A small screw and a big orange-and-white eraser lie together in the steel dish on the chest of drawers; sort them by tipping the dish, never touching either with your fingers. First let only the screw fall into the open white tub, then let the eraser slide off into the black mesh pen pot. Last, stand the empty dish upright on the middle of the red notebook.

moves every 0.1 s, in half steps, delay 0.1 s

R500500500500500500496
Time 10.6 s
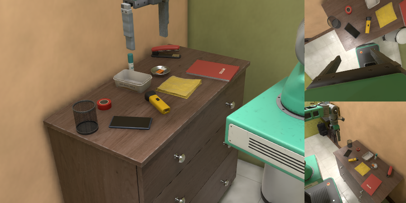C531 R491594484500600500572500569110e577510451

R502504509
R502512521501502504500
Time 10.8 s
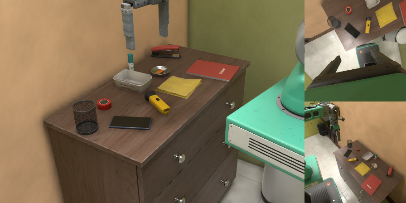C531 R491594484500600500572500569110e577510451

R504526545504504509500
R509540571507508512500
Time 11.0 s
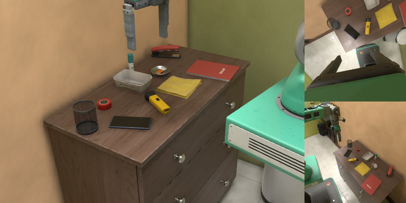C531 R491596487498600501573501568106e577510451

R509554592510508515500
R511562603512508518500
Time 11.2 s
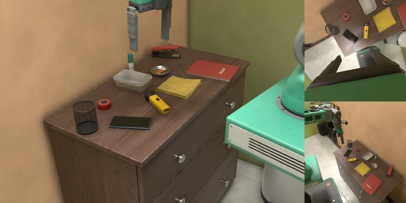C531 R493601496493600503575503566106e578511452

R512562611514508516500
R512562611517508515500
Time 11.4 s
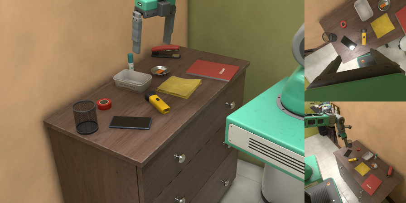C531 R494608508487599508577505564106e577512454

R512564611517506515500
R512564611517506513500
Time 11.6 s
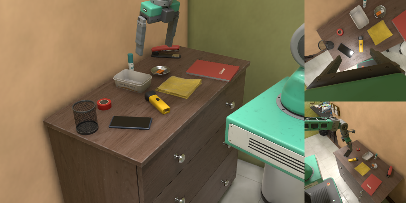C531 R495613517483598512578506563106e576513457

R512564611518504511500
R510562611518502511500
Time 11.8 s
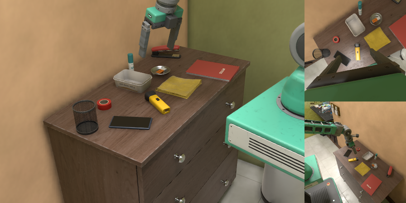C531 R497622532478596519579506561106e574515461

R512562613516502509500
R513562610515502506500
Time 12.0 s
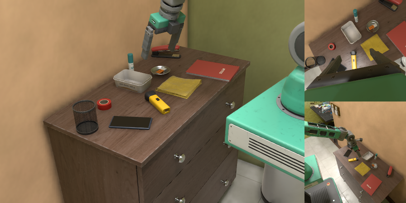C531 R498629544475594525579505561106e571518466

R513562610515500506500
R512564611515500506500
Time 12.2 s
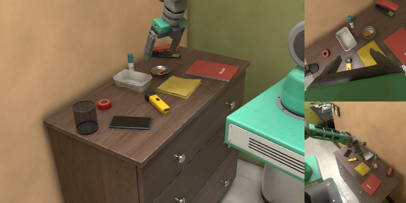C531 R499636556473592529579504561106e568522473

R513562608513500506500
R512558599512498503500
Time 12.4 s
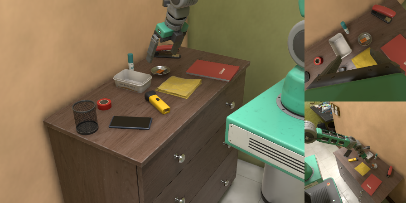C531 R501643568471590533579503561106e566528481

R511550588510498503500
R507540572508498502500
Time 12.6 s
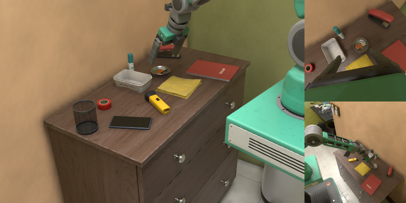C531 R503649578470588536578501562106e564534488

R504528551506498502500
R503518532506498502500
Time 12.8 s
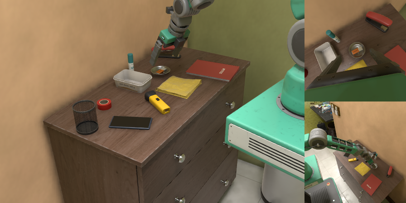C531 R503653586469588537578501563106e563539493

R501508517
R500502506
